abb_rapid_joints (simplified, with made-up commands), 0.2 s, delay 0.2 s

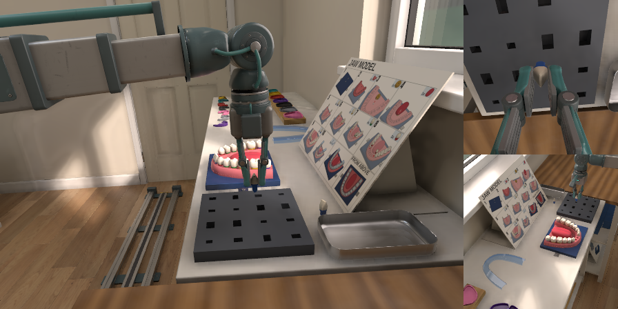R joints 78 92 79 79 0 -92 105, 173 -607 96, -1 -1 -100, -6 -100 1, 14. Torso joints 610. Base. Camera -336 -573 338, 93 1 -36, -1 -100 -6
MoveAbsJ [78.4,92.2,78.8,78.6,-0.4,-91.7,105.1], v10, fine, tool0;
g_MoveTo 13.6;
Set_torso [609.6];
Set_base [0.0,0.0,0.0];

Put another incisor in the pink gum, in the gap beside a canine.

MoveAbsJ [66.3,94.0,81.0,80.8,-0.4,-94.2,126.9], v400, fine, tool0;
g_MoveTo 0.5;
Set_base [-0.1,0.0,0.0];
